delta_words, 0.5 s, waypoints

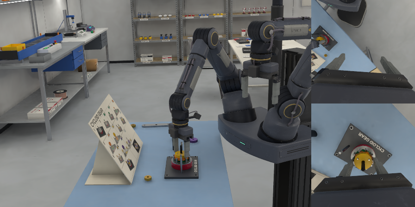R 74 699 1559, 0 100 0, 57 0 -82, 61. L 333 393 1299, 0 100 0, 65 0 -76, 110. Base. Camera 775, -1 29 96, 100 5 0

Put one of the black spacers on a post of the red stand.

R up 54 away 4 tipaway 0 L right 0
